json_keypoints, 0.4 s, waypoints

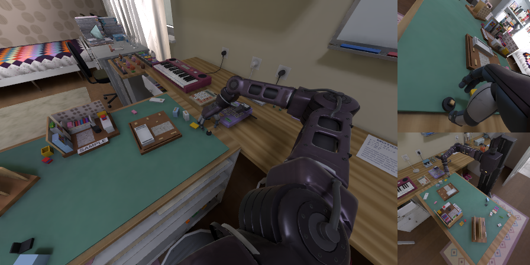R 423 -356 51, 0 0 -100, 49 87 0, 42, tips 12 12 104, 20 67 106, 5 67 105, -8 33 55, -18 33 50. Base. Head -38 46. Camera 116 -59 461, 54 -42 -72, -62 -79 0
{"arm": {"points": [423.7, -356.7, 171.4, 407.9, -383.4, 51.4, 438.5, -329.3, 51.4], "thumb": [12.4, 12.0, 104.3], "index": [20.3, 66.9, 105.5], "middle": [5.1, 66.5, 104.9], "ring": [-8.0, 33.3, 54.9], "little": [-18.1, 32.7, 50.2]}, "base": [0.0, 0.0, 0.000], "head": [-0.665, 0.804]}

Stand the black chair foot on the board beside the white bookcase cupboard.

{"arm": {"points": [424.1, -357.5, 138.3, 409.0, -385.2, 18.4, 435.7, -328.9, 18.2], "thumb": [12.4, 11.7, 104.3], "index": [20.3, 66.7, 104.7], "middle": [5.1, 66.6, 104.9], "little": [-17.9, 32.7, 50.3]}}
